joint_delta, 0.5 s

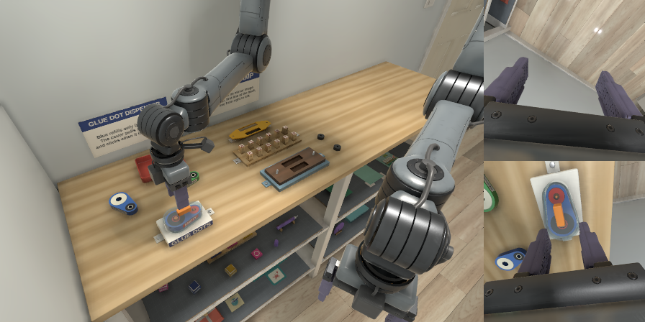R joints 1 0 -2 89 11 -91 17, 440 -247 126, 0 0 -100, 42 91 0, 40. L joints 12 -2 -9 81 7 -93 2, 499 182 153, 0 0 -100, 0 100 0, 94. Torso joints 786. Base. Camera 749 116 635, -65 -38 -66, -50 86 -1

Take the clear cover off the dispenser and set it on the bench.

R494487520428491578489500 B500500500
